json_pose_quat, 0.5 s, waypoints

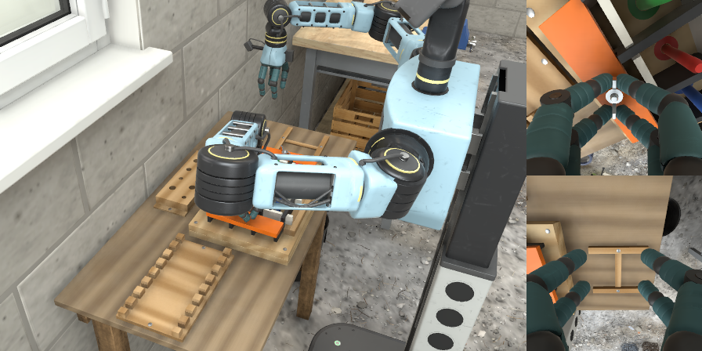R 484 -340 140, 0 0 -100, 0 -100 0, 50, tips 19 -34 131, 19 33 131, -19 33 131, -19 -34 131. L 382 101 51, 0 1 -100, -56 -83 -1, 0, tips 19 8 130, 19 -8 131, -19 -8 131, -19 8 131. Base. Camera 38 969 836, 27 -76 -59, -93 -36 4
{"right": {"position": [0.484, -0.340, 0.140], "rotation": [0.001, -1.000, -0.001, -0.001], "gripper": 0.050, "thumb": [0.019, -0.034, 0.131], "index": [0.019, 0.033, 0.131], "middle": [-0.019, 0.033, 0.131], "ring": [-0.019, -0.034, 0.131]}, "left": {"position": [0.382, 0.101, 0.051], "rotation": [0.003, -0.957, 0.291, 0.001], "gripper": 0.000, "thumb": [0.019, 0.008, 0.130], "index": [0.019, -0.008, 0.131], "middle": [-0.019, -0.008, 0.131], "ring": [-0.019, 0.008, 0.131]}, "base": [0.000, 0.000, 0.000]}

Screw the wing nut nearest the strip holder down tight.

{"right": {"gripper": 0.051}, "left": {"rotation": [0.003, -0.957, 0.290, 0.001], "gripper": 0.015, "thumb": [0.019, 0.016, 0.131], "index": [0.019, -0.016, 0.131], "middle": [-0.019, -0.016, 0.131], "ring": [-0.019, 0.016, 0.130]}}
